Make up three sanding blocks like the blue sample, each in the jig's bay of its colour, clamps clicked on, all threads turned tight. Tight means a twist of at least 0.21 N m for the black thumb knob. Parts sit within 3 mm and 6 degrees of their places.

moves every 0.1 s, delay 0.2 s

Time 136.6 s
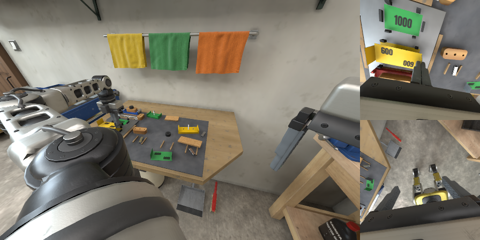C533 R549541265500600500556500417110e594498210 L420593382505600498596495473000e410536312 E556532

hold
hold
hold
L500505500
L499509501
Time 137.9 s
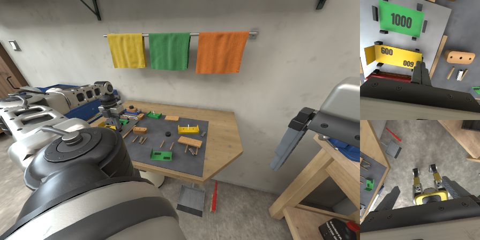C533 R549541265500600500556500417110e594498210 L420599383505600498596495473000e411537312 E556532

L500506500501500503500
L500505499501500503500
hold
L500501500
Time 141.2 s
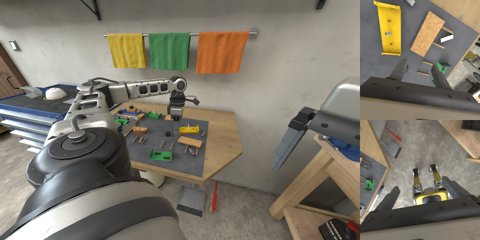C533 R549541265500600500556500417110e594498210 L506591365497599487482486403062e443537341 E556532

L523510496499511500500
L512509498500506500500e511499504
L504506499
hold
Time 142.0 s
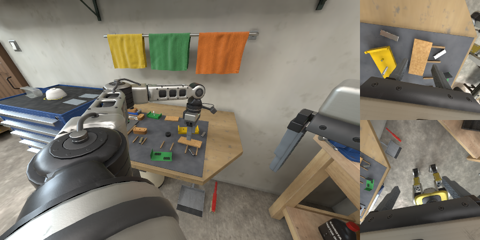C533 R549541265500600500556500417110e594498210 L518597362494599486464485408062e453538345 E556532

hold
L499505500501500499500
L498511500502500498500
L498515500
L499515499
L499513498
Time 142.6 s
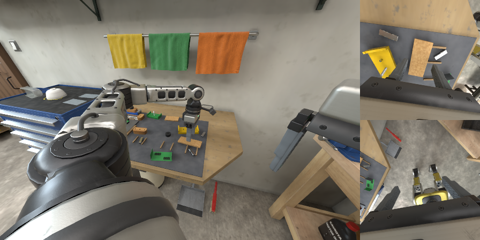C533 R549541265500600500556500417110e594498210 L517599362496599487464486408062e452538345 E556532

L500510498
L500507499
L500504500
hold
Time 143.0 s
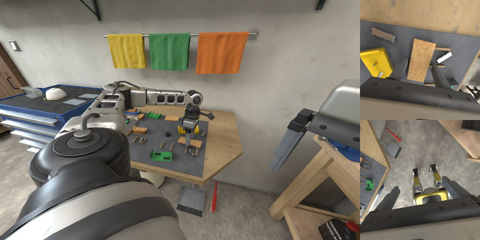C533 R549541265500600500556500417110e594498210 L517605362496599488464487408062e452539345 E556532

hold
L500500500
hold
L500500500500500500482
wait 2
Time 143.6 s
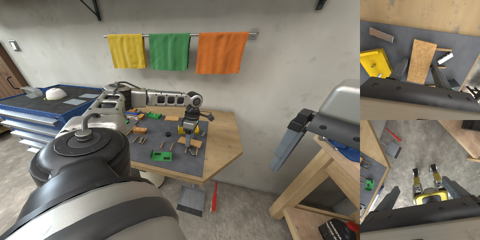C533 R549541265500600500556500417110e594498210 L517606362496599488464487408062e452540345 E556532

hold
L500499500
L500492501500500500494
L499484502
L490482504501500500500
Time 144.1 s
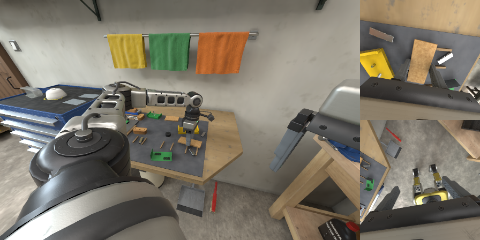C533 R549541265500600500556500417110e594498210 L517606362496599488464487408049e452540345 E556532

L477484505
L463486508501499500500
L453487510502498500500
L448490511
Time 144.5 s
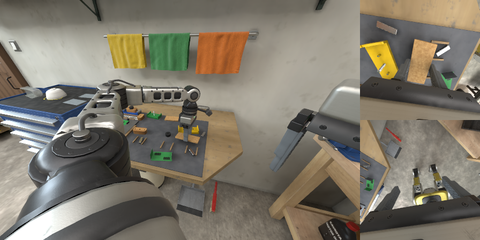C533 R549541265500600500556500417110e594498210 L512599363496599489464488408049e447538343 E556532

L447492511502499501500e466498479
L447493512502499501500e469500478
L447493512502499501500e471500478
L447494511502498501500e474500477
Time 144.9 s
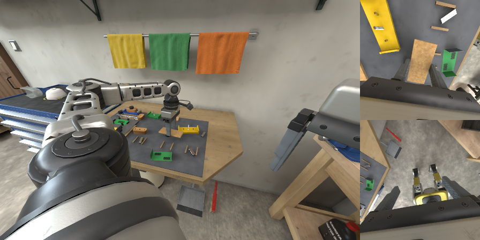C533 R549541265500600500556500417110e594498210 L490594368496600491466490406049e431535334 E556532

L447495511502498501500
L447496511502499501500
L447496512502499501500
L447496512502498501500
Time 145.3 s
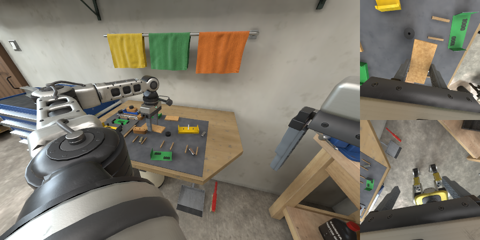C533 R549541265500600500556500417110e594498210 L464591374495600494468493405049e418535322 E556532

L447496512502498501500
L447497512502499501500e490503486
L447499511502499500500e492503487
L447500511502499500500
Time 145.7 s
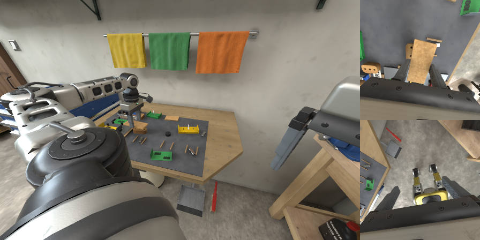C533 R549541265500600500556500417110e594498210 L441589379495600497470496405049e412535315 E556532

L447500511502499501500
L451502511503499502500
L457504510502499501500
L469506507501499501500
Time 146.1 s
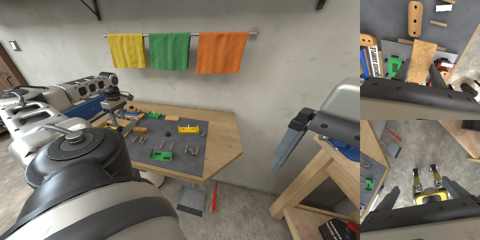C533 R549541265500600500556500417110e594498210 L420589383495600499472498404049e411535313 E556532

L481508505501499501500
L491507502
L498504501
L501502500
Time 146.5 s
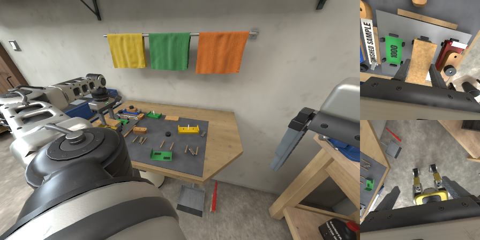C533 R549541265500600500556500417110e594498210 L405592387493600501473499404049e412535314 E556532

L501501500
L500501500
hold
hold
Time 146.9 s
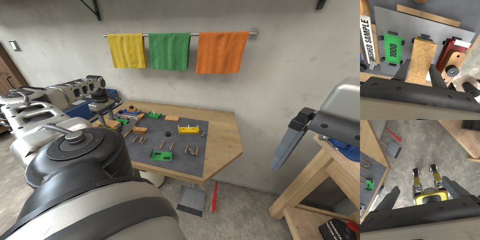C533 R549541265500600500556500417110e594498210 L405593387493600501473500404049e412535314 E556532

hold
L500503500
L500507501501499500500
L500508501
L500507500
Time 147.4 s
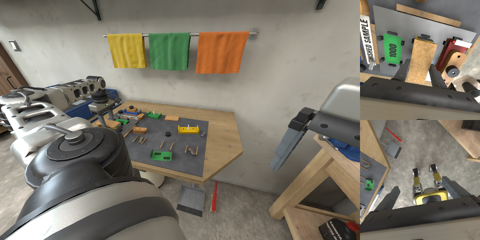C533 R549541265500600500556500417110e594498210 L405594387493600502474500404049e412536314 E556532

L501505499
L502503499
L502503500500500499500
L501505500499500498500
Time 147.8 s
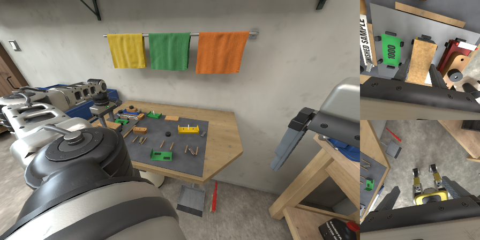C533 R549541265500600500556500417110e594498210 L406597387493600502474500403049e412536313 E556532

L500507500499500497500
L499508500499500496500
L499509500499500496500
L500511500
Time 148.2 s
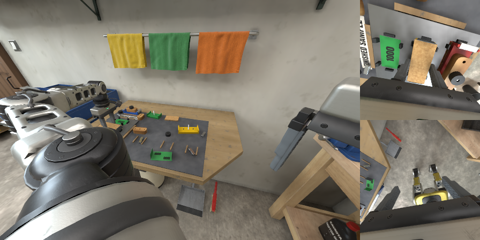C533 R549541265500600500556500417110e594498210 L406599387497600501474500403049e412537314 E556532

L500509500
L500507500
hold
hold
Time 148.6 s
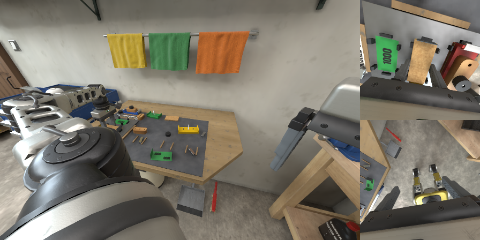C533 R549541265500600500556500417110e594498210 L406603387500600500474500403049e413539315 E556532

hold
L499501500500500500513
hold
hold
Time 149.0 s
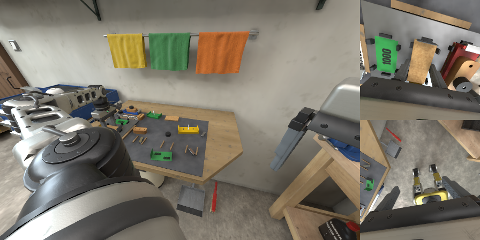C533 R549541265500600500556500417110e594498211 L406604387500600501474500403052e413539315 E556532

hold
L500499500
L500493500
L502486500
L510482500
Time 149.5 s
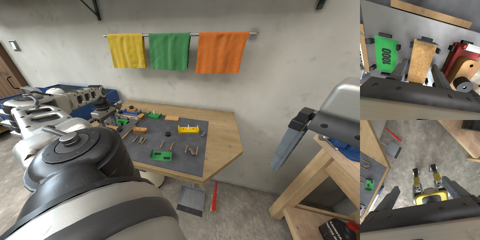C533 R549541265500600500556500417110e594498210 L406603387500600501474500403062e413539315 E556532

L521482500500499500500
L536484500499498500500
L547486499499497500500e503499502
L552488500500496500500e503502505
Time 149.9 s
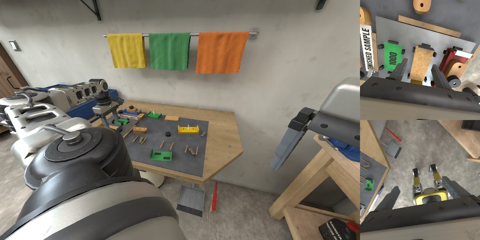C533 R549541265500600500556500417110e594498211 L415595387500600500476500403062e412536314 E556532

L552491500500496499500
L553493500500496499500
L554494500500496500500
L553495499500497500500
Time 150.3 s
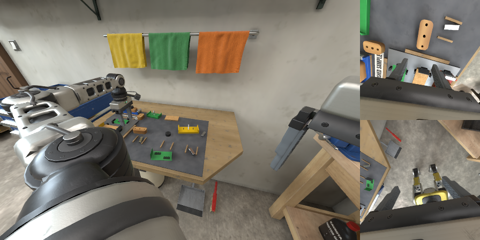C533 R549540265500600500556500417110e594498210 L435591387500600500481500402062e414536316 E556532

L553496499499497499500
L553497500499496499500
L553497500500496500500
L553498500500496500500
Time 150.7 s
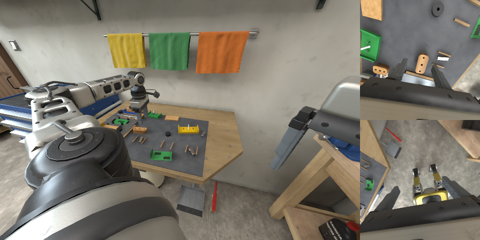C533 R549540265500600500556500417110e594498210 L458589386500600500486500401062e419535323 E556532

L554498500500496500500
L554499500500497499500
L553500500500497499500
L553501499500496500500
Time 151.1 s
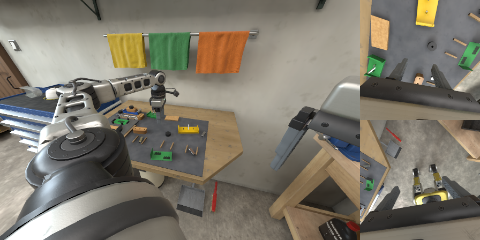C533 R549540265500600500556500417110e594498210 L482588386500600500492500400062e430536333 E556532

L552502499500496500500
L548504500500497500500e535499516
L543506500500497500500e532498513
L531508500
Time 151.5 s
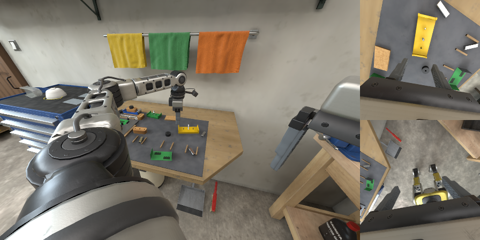C533 R549541265500600500556500417110e594498210 L507589386500600500498500400062e448537344 E556532

L519509500
L508507500
L502504500
L500502501
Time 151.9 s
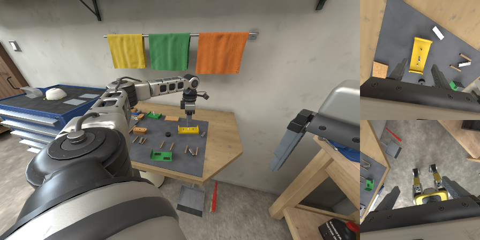C533 R549541265500600500556500417110e594498210 L516593386500600500499500400062e456537346 E556532

hold
L500501500
hold
L499500500500499500500
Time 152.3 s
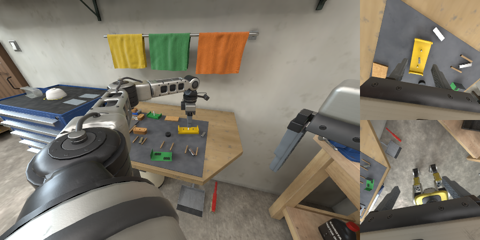C533 R549541265500600500556500417110e594498210 L517593386500600500499500400062e456538346 E556532

hold
hold
hold
L500508501
L500516501501499500500
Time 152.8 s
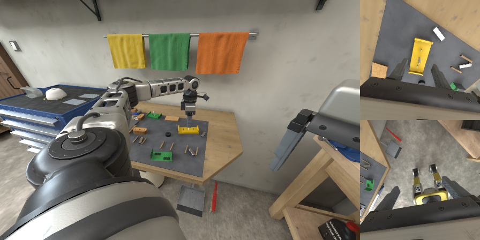C533 R549541265500600500556500417110e594498210 L516594386500600500500500400062e456538346 E556532

L500522501
L500523500
L500521500
L500516500
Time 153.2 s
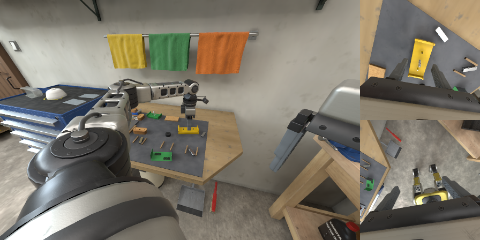C533 R549541265500600500556500417110e594498210 L516601386500600501501501400062e457540346 E556532

L500510500
L500506500
hold
hold
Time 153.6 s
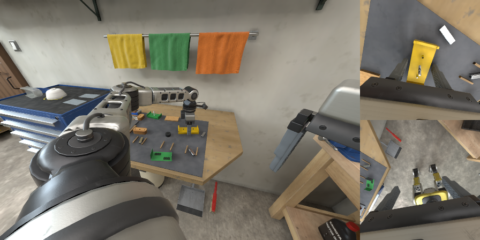C533 R549541265500600500556500417110e594498210 L516607386500600501501501400062e457541346 E556532

hold
L500500500500500500480
hold
hold
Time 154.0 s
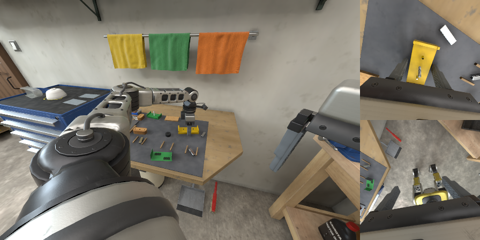C533 R549541265500600500556500417110e594498210 L516607386500600501501501400054e457541346 E556532

hold
L500496500
L500490500500500500492
L494485500
L484483500500501500500
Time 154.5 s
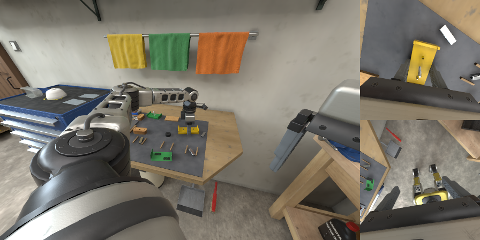C533 R549541265500600500556500417110e594498210 L516606386500600501501501400049e457540346 E556532

L471484500500502499500
L458486500499503499500
L451488500499504499500
L448489500500504499500
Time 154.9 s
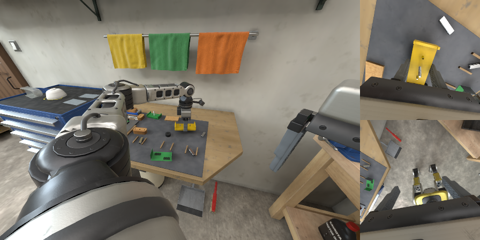C533 R549541265500600500556500417110e594498210 L509600386500600501500501400049e450539344 E556532

L448491500500504499500e464497479
L448492500500504499500e468499479
Re500502500 L448492500500504499500e471500478
L448493500500504499500
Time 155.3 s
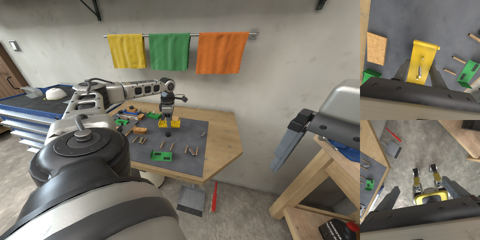C533 R549541265500600500556500417110e594498210 L487595386502600500494501400049e434536336 E556532

L447494500499504499500
L447495500499503500500
L448495500500503500500
L448496500500504499500e484502482
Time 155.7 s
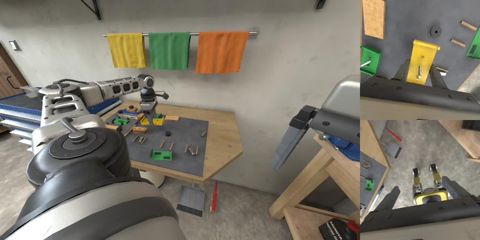C533 R549540265500600500556500417110e594498211 L464591386504600500487500401049e422535326 E556532

L447496500500504499500
L447497500500504499500
L447498500500504500500
L448498500500504500500
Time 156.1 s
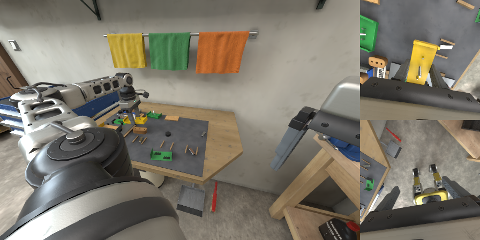C533 R549541265500600500556500417110e594498211 L438590386506600499481500402049e414535317 E556532

L450500500500504500500
L454502500500503499500
L463505500500503499500
L475507500
